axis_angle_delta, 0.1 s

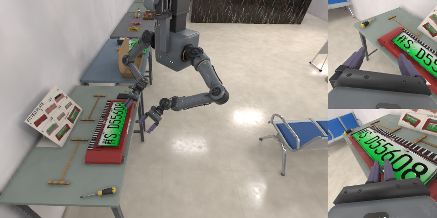R 422 -118 112, 89 21 -40, 23 -97 1, 15. L 515 238 196, 84 -9 -53, -10 -100 1, 94. Base. Camera 1020 943 1100, -53 -54 -66, -72 69 1

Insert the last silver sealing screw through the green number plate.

right position: 1.5 0.4 -0.3; rotation: -0.95 0.31 0.00 0.5; gripper: 0.0
left position: 0.0 0.0 0.0
base: 0.0 0.0 0.0
